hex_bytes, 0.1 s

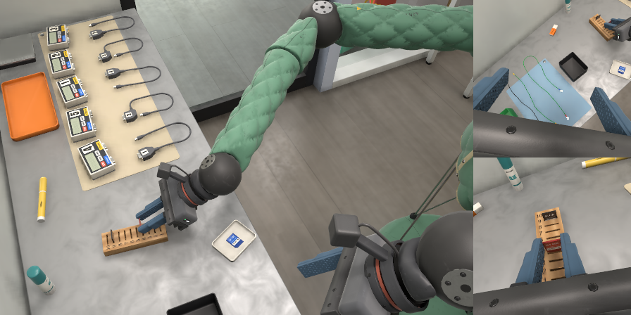R -201 833 470, -81 54 -22, -27 0 96, 23. L 70 520 183, -68 73 7, 42 30 86, 110. Camera 892, 0 79 61, 100 0 0

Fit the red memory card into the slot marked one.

7FB8067AE800800800FFF800800800800800800000
